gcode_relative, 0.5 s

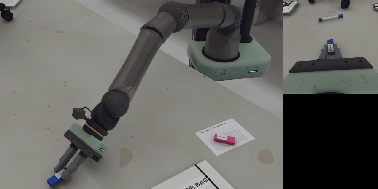R 632 -663 29, 51 -69 -52, -80 -60 0, 21. Base. Camera 1186 -551 693, -78 13 -61, 17 99 1

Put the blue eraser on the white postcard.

G91 G1 X-22.0 Y82.3 Z51.9 A1.3 B0.9 C-0.7 S12.7
